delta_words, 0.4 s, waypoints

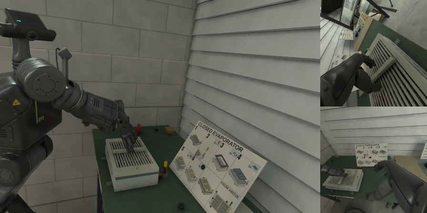R -137 214 523, -11 76 63, 98 -1 18, 78, tips 15 0 124, 24 93 126, 7 94 125, -10 41 66, -21 39 60. L -108 492 908, 36 93 12, -35 2 94, 57, tips 15 -11 124, 23 -83 125, 7 -83 125, -10 -40 66, -21 -39 60. Base. Camera 609, 3 27 96, 99 -10 0

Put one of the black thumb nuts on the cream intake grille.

R right 0 close 1t500500500i500500500m500500500r500500500l499500500 L right 14 up 41 away 51 tipnear 1 ccw 11 tipleft 2 close 1t500500500i500500500m500500500r500500499l499500499 B500500500
